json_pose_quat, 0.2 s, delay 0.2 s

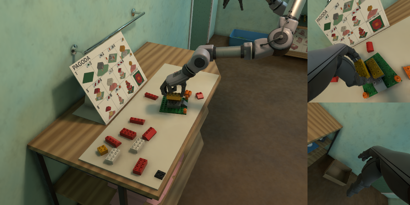R 401 -303 993, 1 -10 -100, 100 1 1, 96, tips 15 -12 123, 26 105 124, 5 106 125, -16 106 122, -40 102 103. L 459 621 849, 0 0 -100, -97 -26 0, 57, tips 15 -11 124, 24 -83 125, 5 -84 125, -12 -43 55, -28 -40 50. Base. Camera 94 1635 1583, 34 -73 -59, -91 -42 0
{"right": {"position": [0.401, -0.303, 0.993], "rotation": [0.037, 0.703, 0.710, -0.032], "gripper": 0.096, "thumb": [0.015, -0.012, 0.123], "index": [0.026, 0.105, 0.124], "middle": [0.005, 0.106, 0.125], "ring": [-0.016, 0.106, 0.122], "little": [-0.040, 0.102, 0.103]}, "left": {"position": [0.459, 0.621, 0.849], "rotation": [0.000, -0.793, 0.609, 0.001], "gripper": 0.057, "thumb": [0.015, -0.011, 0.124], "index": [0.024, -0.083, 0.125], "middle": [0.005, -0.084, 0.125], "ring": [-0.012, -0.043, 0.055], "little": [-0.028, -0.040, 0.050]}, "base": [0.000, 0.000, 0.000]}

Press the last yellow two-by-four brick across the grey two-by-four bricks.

{"left": {"position": [0.457, 0.621, 0.845], "gripper": 0.043, "thumb": [0.018, -0.045, 0.117], "index": [0.023, -0.066, 0.123], "middle": [0.005, -0.066, 0.121], "little": [-0.027, -0.040, 0.051]}}
